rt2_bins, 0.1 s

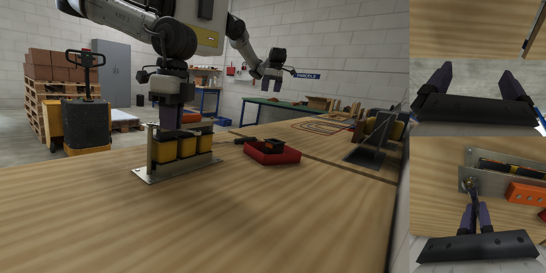R 553 -373 145, 0 0 -100, -50 87 0, 11. L 250 374 228, 0 0 -100, 0 -100 0, 94. Base. Camera 962 -583 252, -77 58 -27, 58 81 10

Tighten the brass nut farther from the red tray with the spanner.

0 130 125 128 128 128 112 255 128 128 128 128 128 128 0 128 128 128
